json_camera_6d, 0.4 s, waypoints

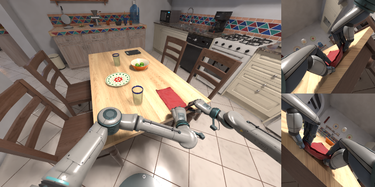R 322 98 640, -37 26 89, -49 -87 5, 0, tips 16 41 123, 21 55 121, 4 50 124, -13 48 120, -28 54 107. L 240 129 613, 8 18 98, -10 98 -18, 3, tips 18 -33 126, 21 -54 121, 4 -47 123, -13 -48 120, -28 -56 107. Camera 539, 0 -73 -69
{"right": {"position": [0.322, 0.098, 0.640], "rotation": [-0.789, 0.419, -0.449, -0.489, -0.871, 0.047], "gripper": 0.000, "thumb": [0.016, 0.041, 0.123], "index": [0.021, 0.055, 0.121], "middle": [0.004, 0.050, 0.124], "ring": [-0.013, 0.048, 0.120], "little": [-0.028, 0.054, 0.107]}, "left": {"position": [0.240, 0.129, 0.613], "rotation": [0.992, 0.087, -0.094, -0.102, 0.979, -0.175], "gripper": 0.003, "thumb": [0.018, -0.033, 0.126], "index": [0.021, -0.054, 0.121], "middle": [0.004, -0.047, 0.123], "ring": [-0.013, -0.048, 0.120], "little": [-0.028, -0.056, 0.107]}}

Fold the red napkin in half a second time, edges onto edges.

{"right": {"position": [0.314, 0.074, 0.642], "rotation": [-0.789, 0.418, -0.451, -0.513, -0.852, 0.107], "gripper": 0.000, "thumb": [0.014, 0.043, 0.122], "index": [0.021, 0.050, 0.120], "middle": [0.004, 0.048, 0.123], "ring": [-0.013, 0.048, 0.120], "little": [-0.028, 0.050, 0.106]}, "left": {"position": [0.230, 0.102, 0.617], "rotation": [0.992, 0.082, -0.092, -0.102, 0.964, -0.244], "gripper": 0.000, "thumb": [0.015, -0.044, 0.122], "index": [0.021, -0.051, 0.120], "middle": [0.004, -0.048, 0.123], "ring": [-0.013, -0.048, 0.120], "little": [-0.028, -0.053, 0.106]}}
